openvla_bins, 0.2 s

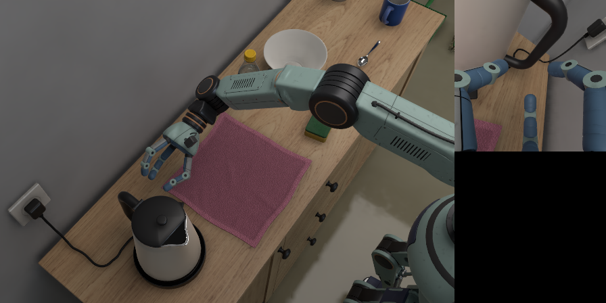R -176 62 1192, -58 81 -10, -81 -55 22, 55, tips 0 -39 146, 29 17 146, -29 17 145. Camera 1192, -2 -51 -86

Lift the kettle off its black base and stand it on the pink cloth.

122 128 123 105 147 137 115 128 127 128 133 131 128 124 130 129
